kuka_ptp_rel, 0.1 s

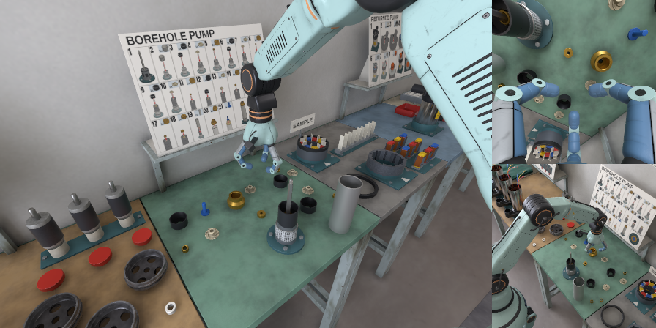R joints 5 31 88 0 53 -10, 533 -46 947, -1 -1 -100, 100 10 -1, 47, tips 0 -32 133, 28 16 133, -27 16 132. Torso joints 269. Base. Camera 75 308 1336, 70 -46 -55, -57 -82 -3

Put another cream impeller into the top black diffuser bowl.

PTP_REL {A1 0.20, A2 3.49, A3 -3.69, A4 0.23, A5 0.16, A6 0.07}
GRIP(47.9)
